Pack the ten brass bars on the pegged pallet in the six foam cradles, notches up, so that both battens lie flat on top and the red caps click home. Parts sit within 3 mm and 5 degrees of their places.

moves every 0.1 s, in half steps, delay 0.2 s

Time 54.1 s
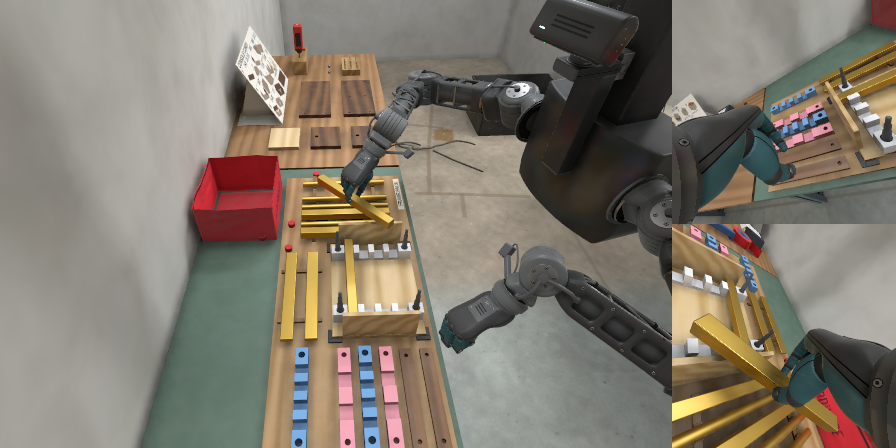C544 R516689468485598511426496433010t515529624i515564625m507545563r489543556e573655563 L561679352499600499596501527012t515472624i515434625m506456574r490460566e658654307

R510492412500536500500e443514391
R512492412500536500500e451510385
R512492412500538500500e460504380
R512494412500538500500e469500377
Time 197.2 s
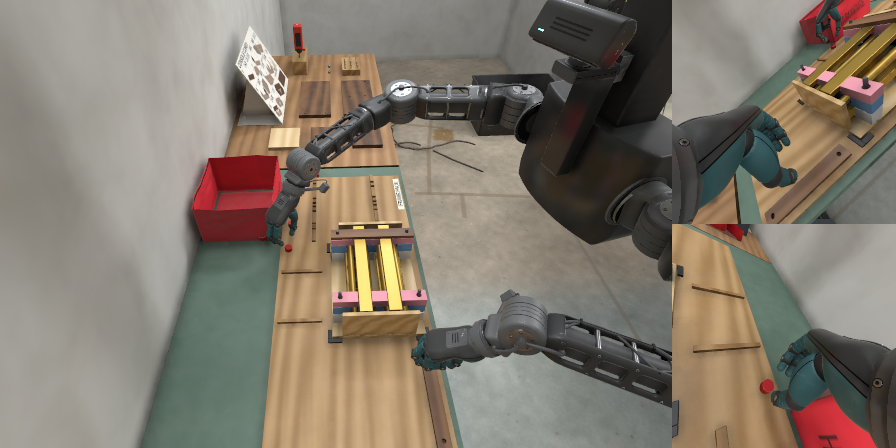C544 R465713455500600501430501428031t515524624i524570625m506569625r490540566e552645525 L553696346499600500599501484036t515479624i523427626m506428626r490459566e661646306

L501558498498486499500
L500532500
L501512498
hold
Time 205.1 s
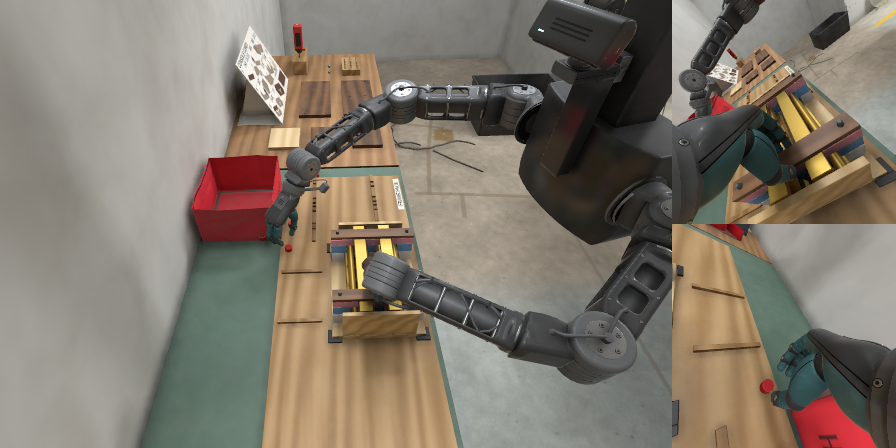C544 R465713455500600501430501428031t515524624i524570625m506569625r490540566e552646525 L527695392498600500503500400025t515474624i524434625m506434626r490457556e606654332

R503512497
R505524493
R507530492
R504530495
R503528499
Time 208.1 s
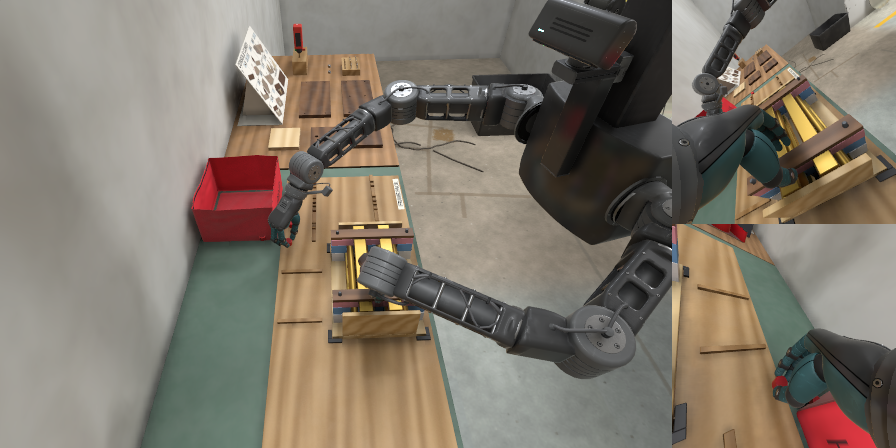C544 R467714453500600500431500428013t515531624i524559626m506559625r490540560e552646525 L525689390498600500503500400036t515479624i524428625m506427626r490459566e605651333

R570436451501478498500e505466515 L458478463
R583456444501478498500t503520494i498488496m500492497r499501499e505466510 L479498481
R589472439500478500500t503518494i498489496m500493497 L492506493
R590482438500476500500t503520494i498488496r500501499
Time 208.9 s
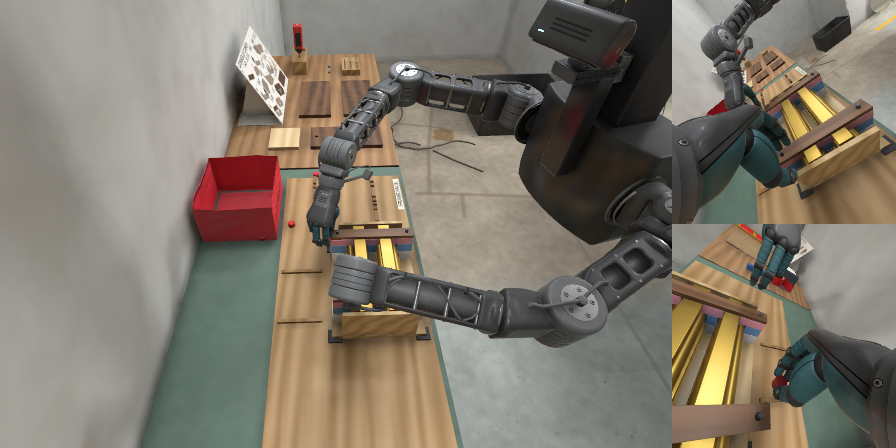C544 R496691432500600500456500410013t515531624i525558626m506560625r490543556e553634530 L512680380500600501503501400036t515479624i524428625m506427626r490459566e596645344

R592486436501476498500e495490473
R592484436501476498500e496488471
R590484436498478499500e496488466
R590484436498478499500e496486460
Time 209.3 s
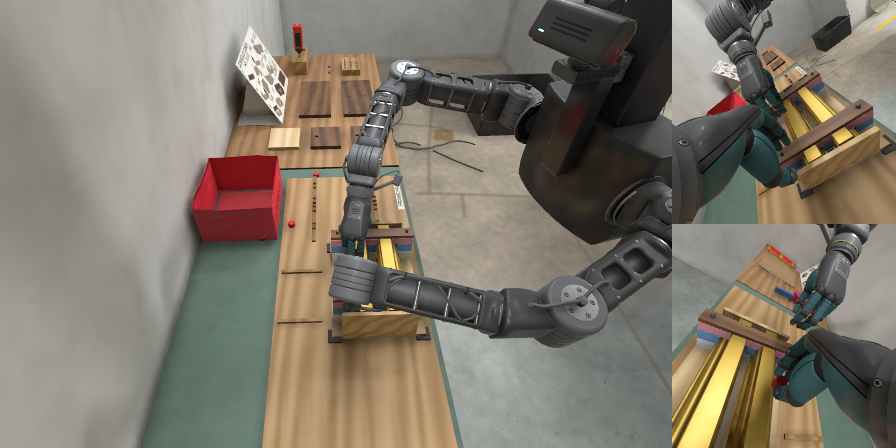C544 R518687416500600501475501403013t515531624i524559626m506559625r490543555e552631525 L512680380500600500503500400036t515479624i524428625m506427626r490459566e596645344

R590488438500478500500
R590492438500478500500
R585506440501480498500
R575520447501484498500
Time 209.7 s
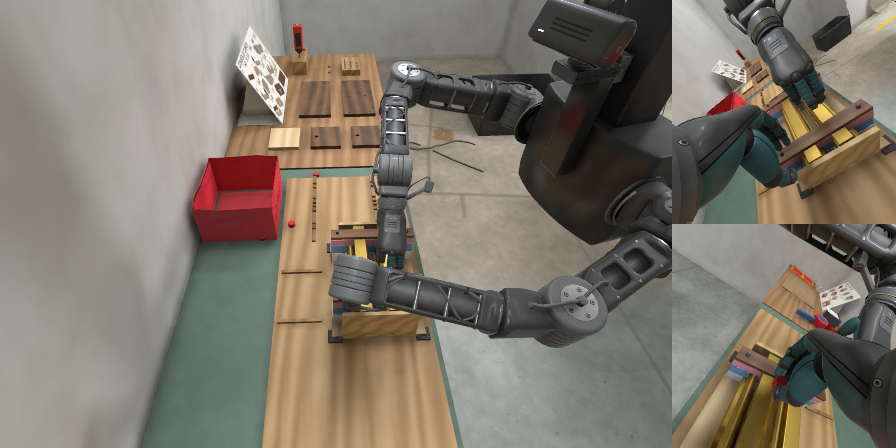C544 R537684402499600500491500400013t515531624i524559626m506559625r490543555e551628516 L512680380500600500503500400036t515479624i524428625m506427626r490459566e596645344

R547524466498490499500e499504468
R519520488
R503512499t503518494i497488495
L500500500
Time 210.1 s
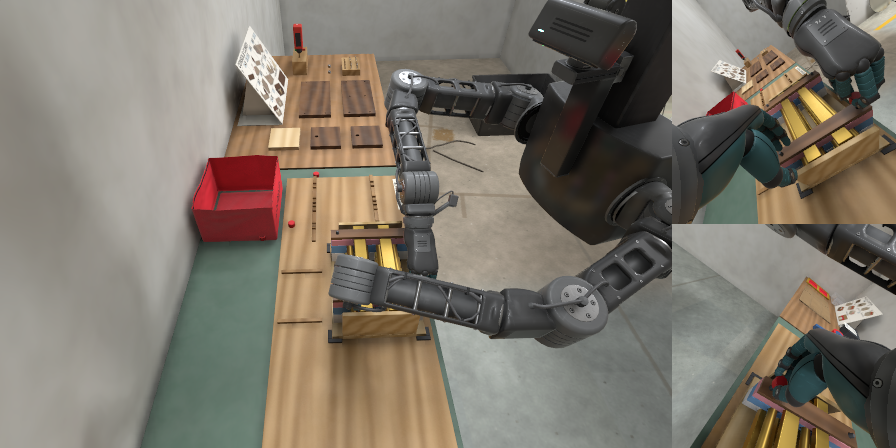C544 R550687393500600500501500400013t515531624i524559626m506559625r490543555e551629506 L512680380500600500503500400036t515479624i524428625m506427626r490459566e596645344

hold
R500500500
hold
R497502501498500493500
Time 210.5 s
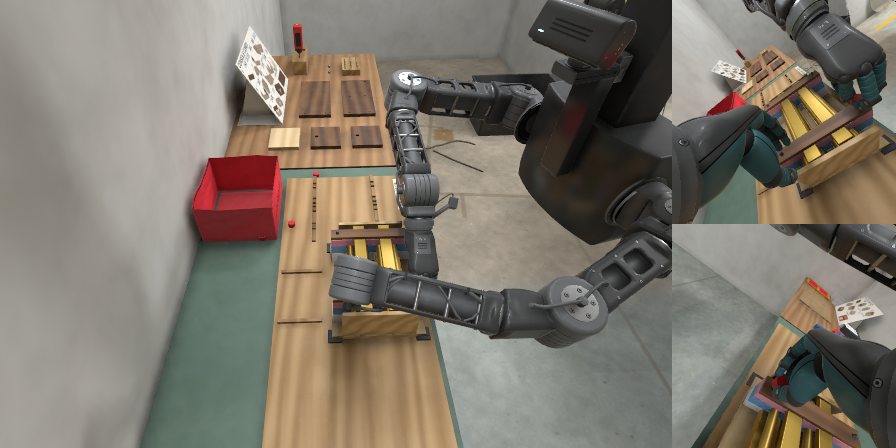C544 R551689392500600500501500400013t515531624i523559625m506559625r490543555e550629506 L512680380499600500503500400036t515479624i524428625m506427626r490459566e596645343

R496504500497500486500
R496510500498502489500
R497512501
R500512500
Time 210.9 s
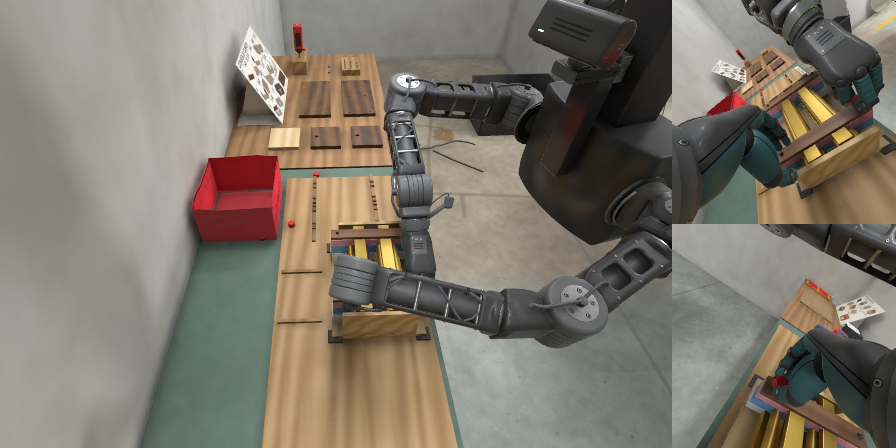C544 R550690393506600498501498400013t515531624i523559625m506559625r490543555e550632506 L512680380499600500503500400036t515479624i524428625m506427626r490459566e596645343

R500512500
R500512500
R500512500
R500514500t502520493i498487495m500494498
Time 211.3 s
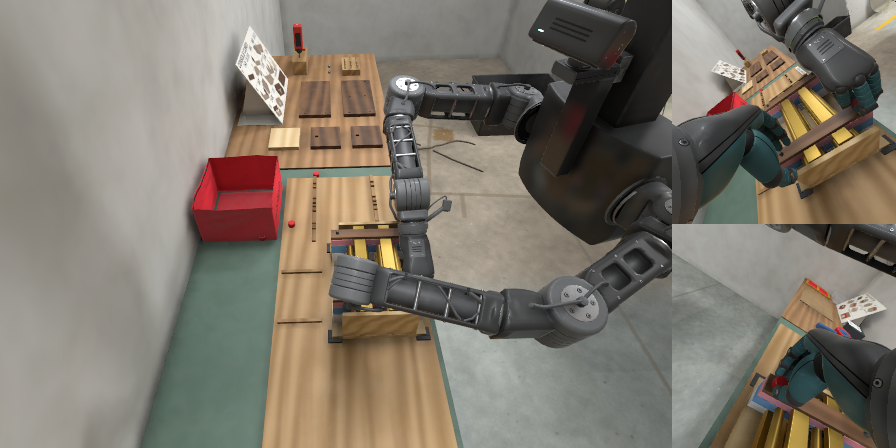C544 R550692393507600498500498400013t515531624i523559625m506559625r490543555e550634506 L512680380500600500503500400036t515479624i524428625m506427626r490459566e596645343

R499516502t502523492i498486495m500493498
R501516503t502525491i498485494m500493497
R499512502
R499504502
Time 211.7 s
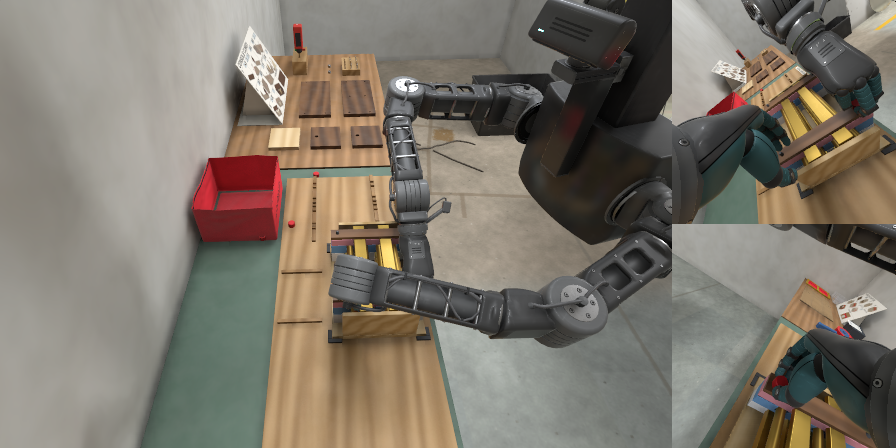C544 R550693392507600498500498400013t516530624i524558625m506558624r490543555e550634506 L512680380499600500503500400036t515479624i524428625m506427626r490459566e596645343

R502496501
R500496500
hold
hold
R500498500
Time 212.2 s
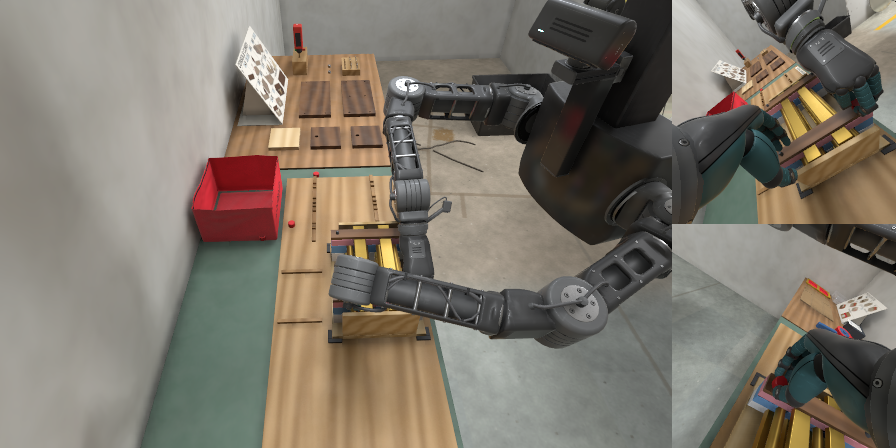C544 R550693392507600498500498400013t515531624i524558625m506559624r490543555e550634506 L512680380500600500503500400036t515479624i524428625m506427626r490459566e596645343

Rt502519494i497489496m500494498
Rt500506499i499496499m500498500
Rt500499500i500501500m500501500
Rt500497500i501503500m500503500
Rt500495499i500505499m500505499
Rt500492500i500511500m500510500r500498505
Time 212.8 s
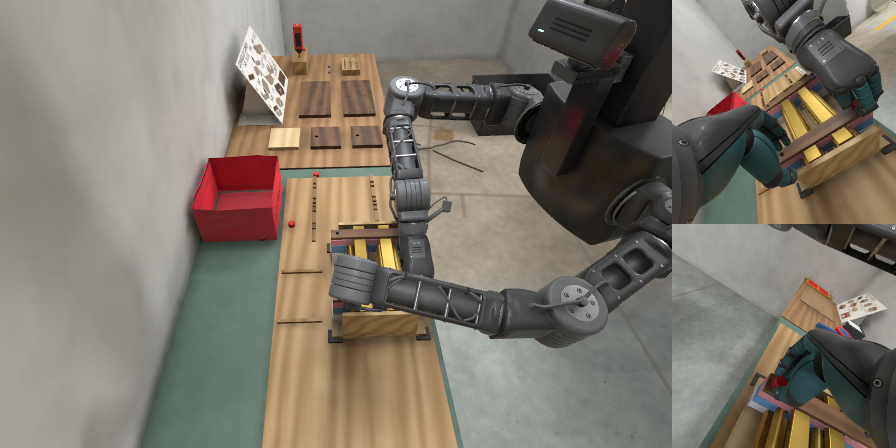C544 R550692392507600498500498400015t515529625i524559626m506560625r490543555e550634506 L512680380499600500503500400036t515479624i524428625m506427626r490459566e596645343

Rt500495500i500509500m500508500r500499505
Rt500498500i500506500r500499505
R500498500t500501500r500499506
R500486500
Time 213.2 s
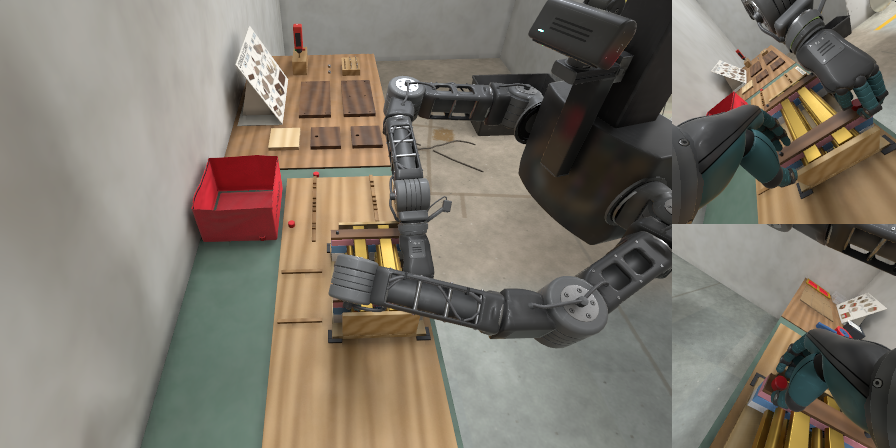C544 R550692392507600498500498400031t515523624i524569625m506569625r490541559e550634506 L512680380499600500503500400036t515479624i524428625m506427626r490459566e596645343

R499470502r500499504
R493454508500510500500e504466512
R486446514500522500500
R476452525502530501500r500500501
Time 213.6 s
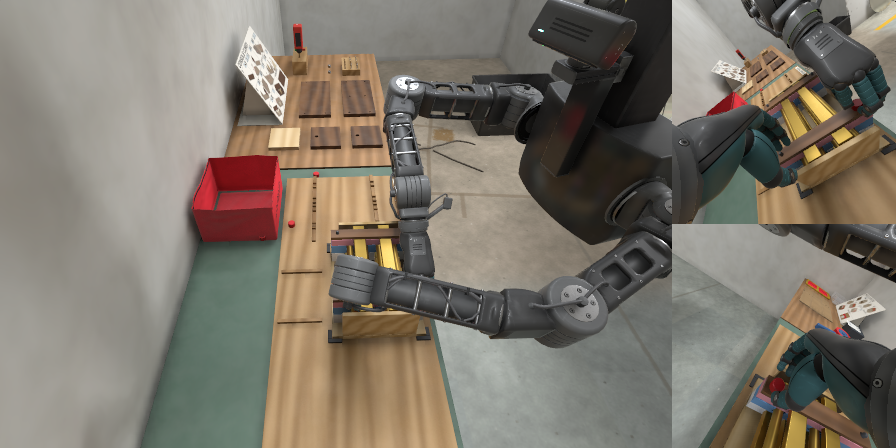C544 R550690393507600498500498400032t515523624i524570625m506570625r490540564e550633507 L512680380500600500503500400036t515479624i524428625m506427626r490459566e596645343

R467466537503536499500
R460482545503538499500
R455496545502538501500e509474538
R455504545502538501500e510478536
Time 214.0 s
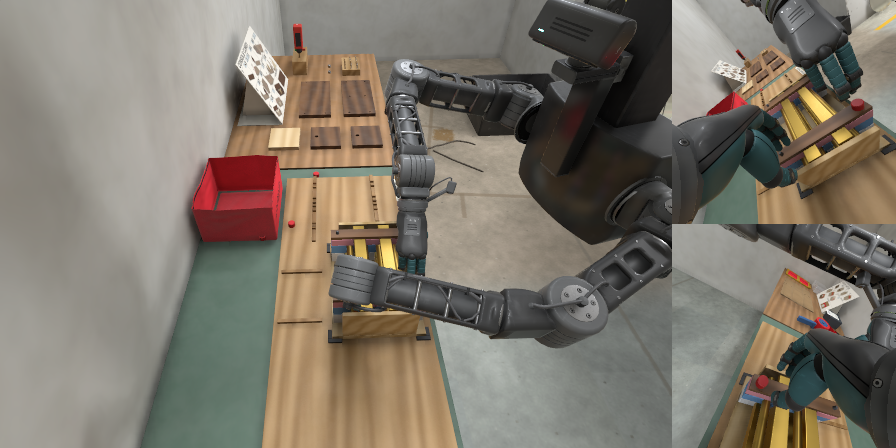C544 R545679398507600498479499402032t515523624i524570625m506570625r490540566e552624513 L512680380499600500503500400036t515479624i524428625m506427626r490459566e596645343

R457508546502538501500e510484531
R457512546502538501500e508488529
R458512544502536501500e507490526
R455512545502536501500e506494524
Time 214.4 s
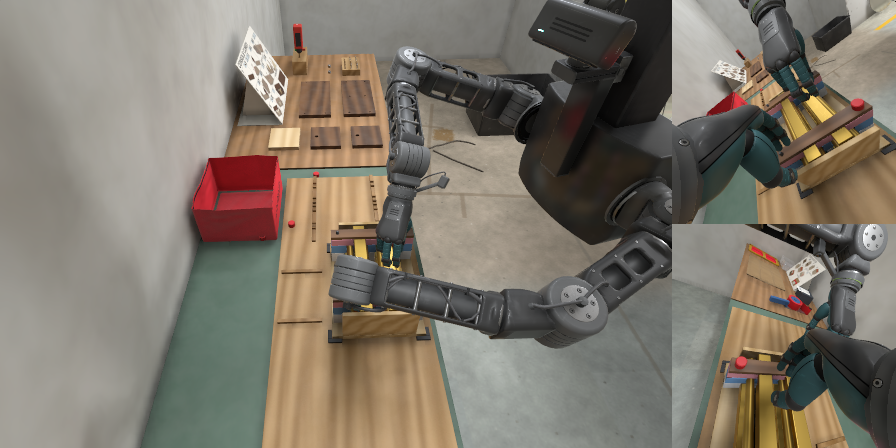C544 R536680408506600497452500412032t515523624i524570625m506570625r490540566e554620521 L512680380499600500503500400036t515479624i524428625m506427626r490459566e596645343

R455514545503538499500e506496519
R458514544503538499500e505496515
R457512546502538501500
R455512545502538501500
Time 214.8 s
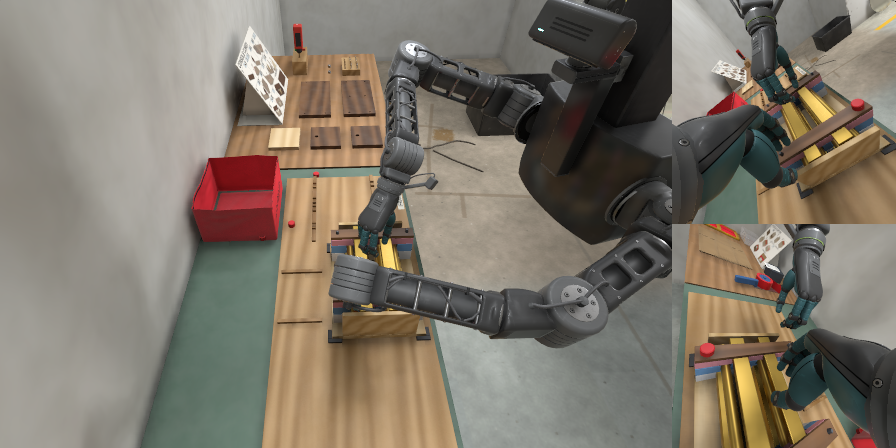C544 R527682418505600497429501429032t515523624i524570625m506570625r490540566e555618526 L512680380499600500503500400036t515479624i524428625m506427626r490459566e596645343

R455514545502538501500
R457514546502538501500
R458512544502536501500e502498505
R458514544502536501500e502496501
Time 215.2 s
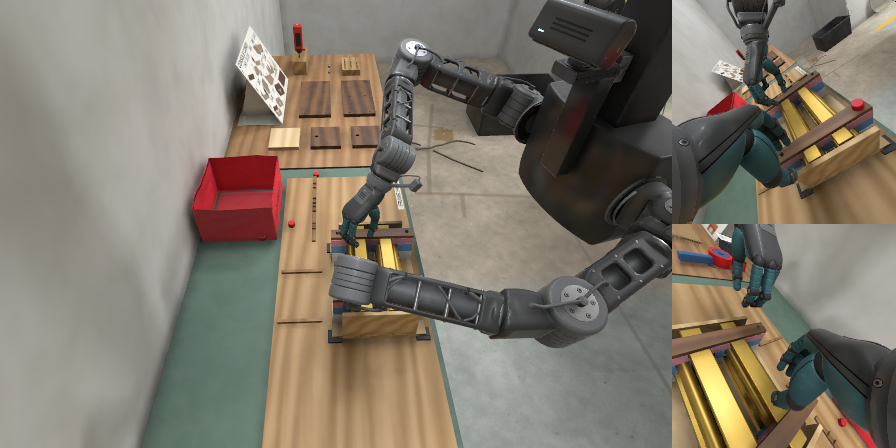C544 R517685428504600497412502452032t515523624i524570625m506570625r490540566e556619529 L512680380499600500503500400036t515479624i524428625m506427626r490459566e596645343

R457512546502538501500
R455514545502538501500
R455514545502536501500
R457514546503538499500
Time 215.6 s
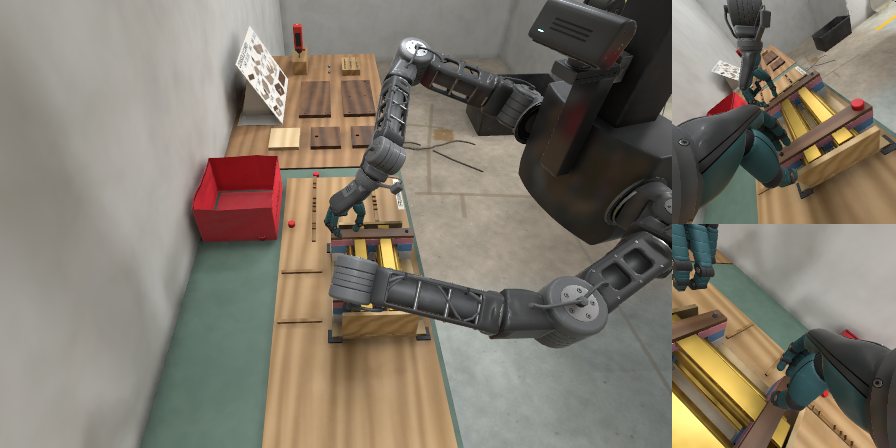C544 R508688438503600497402502479032t515523624i524570625m506570625r490540566e557619531 L512680380499600500503500400036t515479624i524428625m506427626r490459566e596645343

R457512546503538499500
R458512544502536501500e497500490
R458512544502536501500
R456512543502538501500
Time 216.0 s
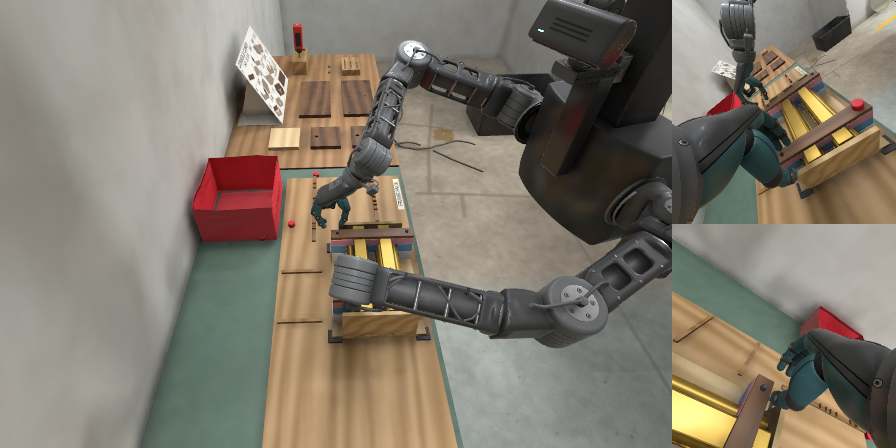C544 R499691448503600497400503507032t515523624i524570625m506570625r490540566e556621530 L512680380499600500503500400036t515479624i524428625m506427626r490459566e596645343

R455514545502538501500
R457514546502538501500
R457512546502538501500
R458514544502536501500e491508478
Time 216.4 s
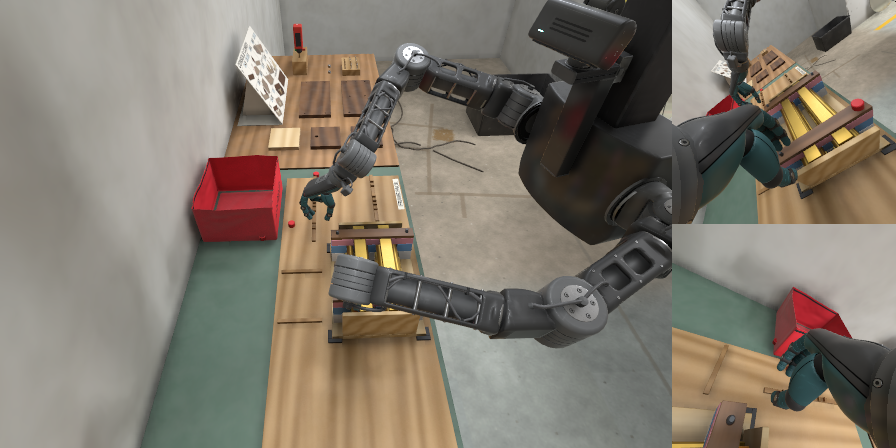C544 R490693457502600498405503531032t515523624i524570625m506570625r490540566e555622528 L512680380499600500503500400036t515479624i524428625m506427626r490459566e596645343

R458516544504536501500
R459518542502538501500
R459524542502538501500
R461530541502538501500
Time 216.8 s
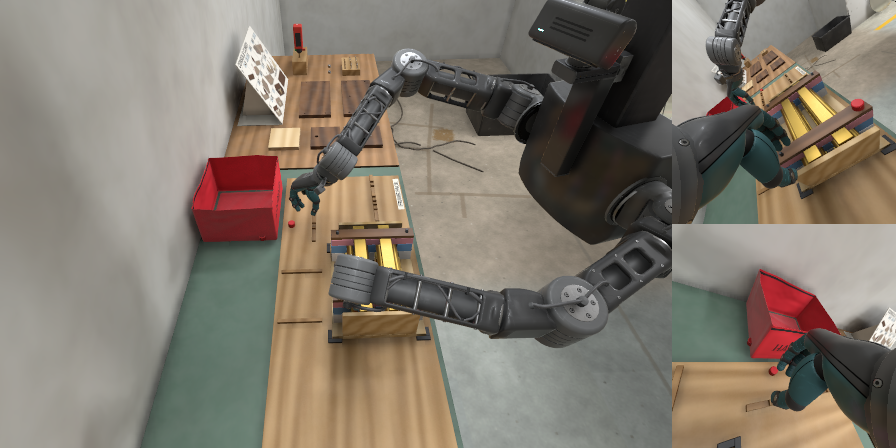C544 R481697467502600498417502556032t515523624i524570625m506570625r490540566e553624524 L512680380499600500503500400036t515479624i524428625m506427626r490459566e596645343

R465538536502536501500
R472546528502530501500
R479552522502524501500
R487542512502514501500e496522471
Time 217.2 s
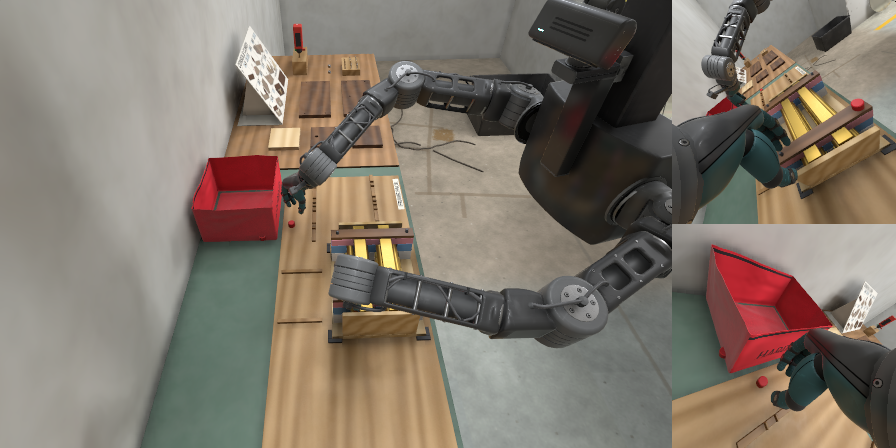C544 R473702476501600499437501578032t515523624i524570625m506570625r490540566e551631518 L512680380499600500503500400036t515479624i524428625m506427626r490459566e596645343

R494526504e499508485
R497510501e499506497
R501504503500500500500e497506501
hold
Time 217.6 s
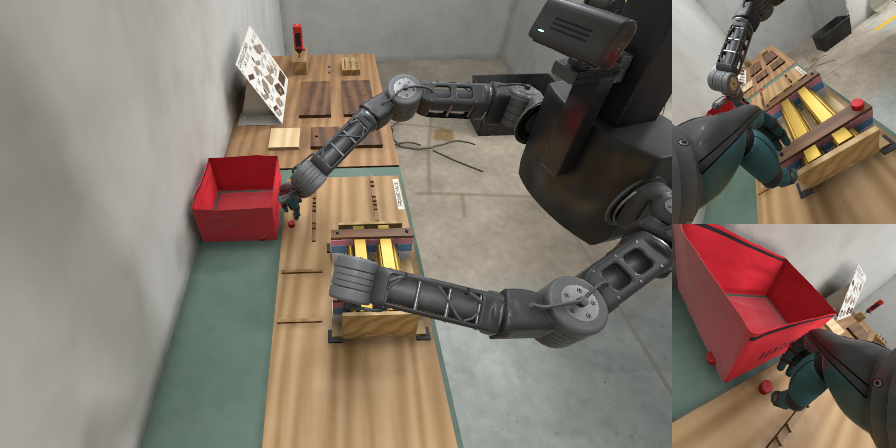C544 R469712480501600500449500586032t515523624i524570625m506570625r490540566e550636512 L512680380500600500503500400036t515479624i524428625m506427626r490459566e596645343

hold
R495512496
R492524493
R494532493
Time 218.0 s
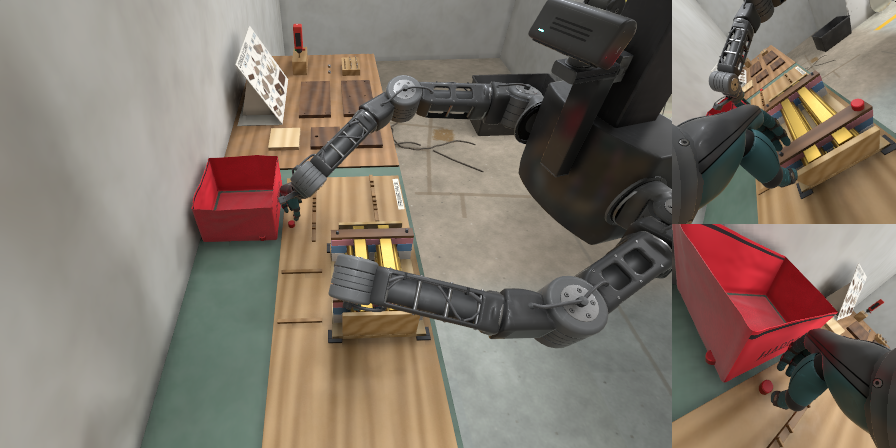C544 R469713480501600500449500586032t515523624i524570625m506570625r490540566e550637512 L512680380500600500503500400036t515479624i524428625m506427626r490459566e596645343

R496530494
R496526499
R498520499
R500512500
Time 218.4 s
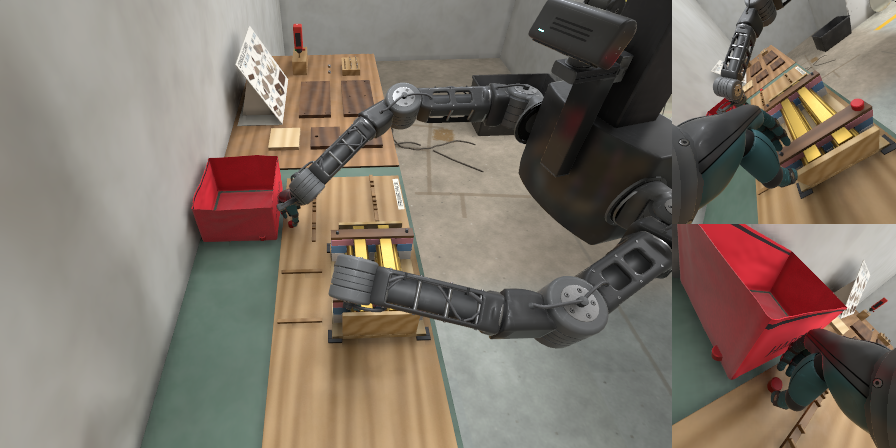C544 R468718479502600500449500586032t515523624i524570625m506570625r490540566e550641509 L512680380500600500503500400036t515479624i524428625m506427626r490459566e596645343

hold
hold
hold
Rt500505500i500496500m500496500
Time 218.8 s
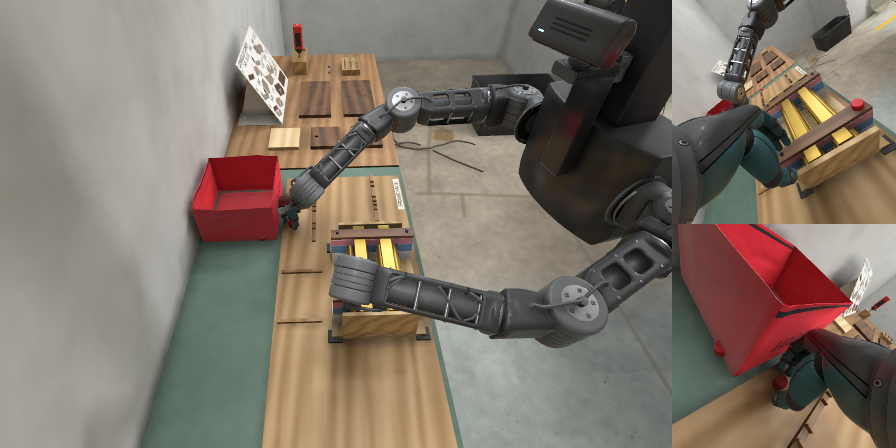C544 R467721479501600500449500586032t515523624i524570625m506570625r490540566e550643508 L512680380499600500503500400036t515479624i524428625m506427626r490459566e596645343

hold
Ri500496500m500496500
Rt500504500i500496500m500496500
Rt500504500i500496500m501496500
Rt500504500i500496500m501496500
